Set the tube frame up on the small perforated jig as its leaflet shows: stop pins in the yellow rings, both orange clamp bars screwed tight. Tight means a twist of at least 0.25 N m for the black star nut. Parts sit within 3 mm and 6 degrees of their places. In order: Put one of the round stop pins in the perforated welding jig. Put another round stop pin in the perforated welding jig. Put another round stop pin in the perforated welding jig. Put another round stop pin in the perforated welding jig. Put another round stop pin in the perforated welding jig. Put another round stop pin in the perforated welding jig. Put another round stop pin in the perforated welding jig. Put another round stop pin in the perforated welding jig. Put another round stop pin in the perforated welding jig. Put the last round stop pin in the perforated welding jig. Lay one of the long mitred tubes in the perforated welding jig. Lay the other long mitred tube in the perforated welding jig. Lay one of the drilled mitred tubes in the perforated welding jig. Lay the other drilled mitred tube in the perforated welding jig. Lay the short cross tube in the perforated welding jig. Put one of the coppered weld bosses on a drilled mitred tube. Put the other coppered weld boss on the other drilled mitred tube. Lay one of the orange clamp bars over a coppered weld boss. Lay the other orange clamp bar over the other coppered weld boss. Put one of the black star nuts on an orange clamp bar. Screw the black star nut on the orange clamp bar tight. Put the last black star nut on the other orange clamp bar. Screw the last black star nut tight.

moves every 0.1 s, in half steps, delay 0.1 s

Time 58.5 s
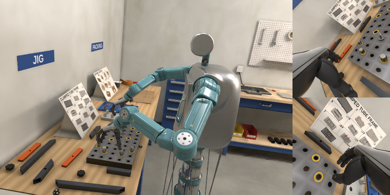C518 R462655620500600500401500516031t515524625i524570625m507570626e534584667 L471643494500600500590500457096t515512623i521394624m504394625e550604440

B502444538
B501451533
B501460527
B501470520
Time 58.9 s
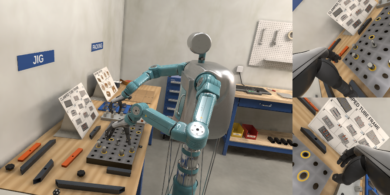C518 R457656630500600500400500505031t515524625i524570625m507570626e523584685 L480643506500600500595500468096t515512623i521394624m504394625e565604461

B501482513
B500493505
hold
hold
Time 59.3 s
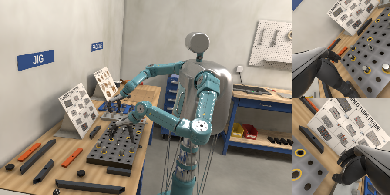C518 R454656633500600500400500500031t515524625i524570625m507570626e518584691 L482643510500600500596500472096t515512623i521394624m504394625e569604469

hold
hold
hold
hold
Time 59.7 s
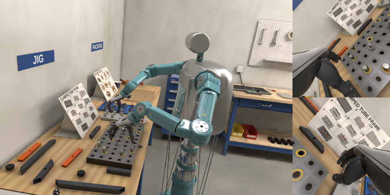C518 R454655633500600500400500501031t515524625i524570625m507570626e518584691 L482643509500600500596500472096t515512623i521394624m504394625e569604468

R482506520500502500500t500498500i500502500m499501500
R461512545500506500500
R444518565500508500500t500499500m500501500
R435520574500510500500
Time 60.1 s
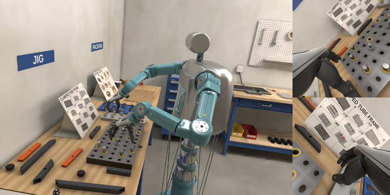C518 R452656636500600500400500502032t515523625i524570625m506571626e519584691 L483643509500600500596500472096t515512623i521394624m504394625e569604469

R433520578500510500500
R437522573500508500500
R454538553500506500500e492514476
R473554532501504502500e490522470
